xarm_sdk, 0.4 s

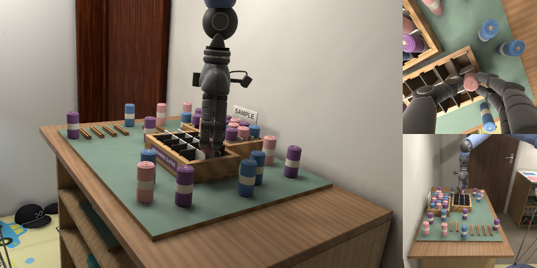R 727 -191 107, -1 -2 -100, -21 -98 2, 24, tips 0 -24 176, 15 22 178, -15 23 178. Base. Camera 479 -918 339, 29 92 -28, 96 -28 8
arm.set_servo_cartesian([727.2, -191.0, 106.9, 179.0, 0.4, -12.4])
arm.set_gripper_position(134)
arm.move_thumb(0.0, -23.5, 176.2)
arm.move_index(15.2, 22.4, 178.0)
arm.move_middle(-15.2, 23.5, 177.7)
base.move(0.0, 0.0, 0.0)

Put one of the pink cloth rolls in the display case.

arm.set_servo_cartesian([727.2, -190.8, 100.5, 179.1, 0.3, -12.4])
arm.set_gripper_position(53)
arm.move_thumb(0.0, -15.1, 173.6)
arm.move_index(15.2, 15.1, 175.8)
arm.move_middle(-15.2, 16.9, 175.7)
